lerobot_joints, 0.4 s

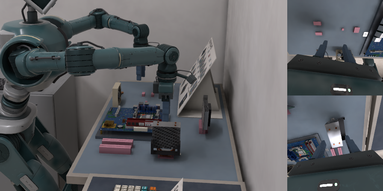R joints 108 46 -109 83 -77 85 -140, 530 -288 156, 0 -1 -100, -11 -99 0, 63. L joints 101 57 -101 108 95 -86 33, 441 264 124, 0 0 -100, -29 -96 0, 49. Torso joints 344. Base. Camera 448 -1676 708, 0 94 -33, 100 0 0
{"right_j1.pos": 107.7, "right_j2.pos": 46.0, "right_j3.pos": -109.1, "right_j4.pos": 82.7, "right_j5.pos": -77.5, "right_j6.pos": 85.5, "right_j7.pos": -139.5, "right_grip.pos": 57, "left_j1.pos": 101.0, "left_j2.pos": 57.3, "left_j3.pos": -101.4, "left_j4.pos": 107.8, "left_j5.pos": 94.8, "left_j6.pos": -86.2, "left_j7.pos": 32.8, "left_grip.pos": 44, "t1.pos": 344.4, "forward.pos": 0.0, "left.pos": 0.0, "turn_left.pos": 0.0}

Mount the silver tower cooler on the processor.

{"right_j1.pos": 103.9, "right_j2.pos": 45.8, "right_j3.pos": -109.8, "right_j4.pos": 82.5, "right_j5.pos": -79.4, "right_j6.pos": 81.7, "right_j7.pos": -139.4, "right_grip.pos": 57, "left_j1.pos": 101.0, "left_j2.pos": 57.3, "left_j3.pos": -101.4, "left_j4.pos": 107.8, "left_j5.pos": 94.8, "left_j6.pos": -86.2, "left_j7.pos": 32.8, "left_grip.pos": 44, "t1.pos": 344.4, "forward.pos": 0.1, "left.pos": 0.1, "turn_left.pos": 0.0}
